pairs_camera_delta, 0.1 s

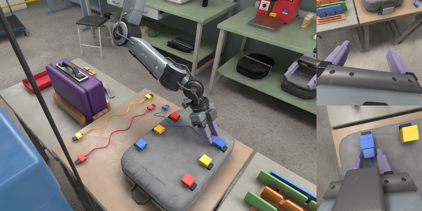R 201 117 811, 38 87 32, -67 50 -55, 38. L 599 -111 916, -63 77 13, -45 -49 75, 94. Base. Camera 747, 0 -75 -67

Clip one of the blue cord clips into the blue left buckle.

R: position x=+0 y=+0 z=+0 rotation rx=+0.0 ry=+0.1 rz=+0.1 grip=+5 | base forward=+0 left=+0 turn_left=+0.0
